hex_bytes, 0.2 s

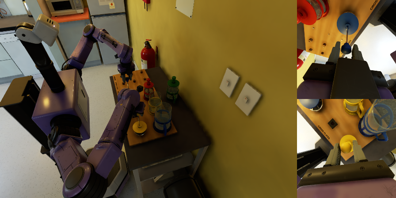R -76 633 540, 9 91 40, 97 0 -22, 35. L -160 607 810, -9 98 15, -85 0 -53, 35. Base. Camera 818, -2 70 71, 100 3 0

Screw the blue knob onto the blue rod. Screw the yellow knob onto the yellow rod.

80380180080D7C28069F97FC7FE7F68058397FF9FE800800800
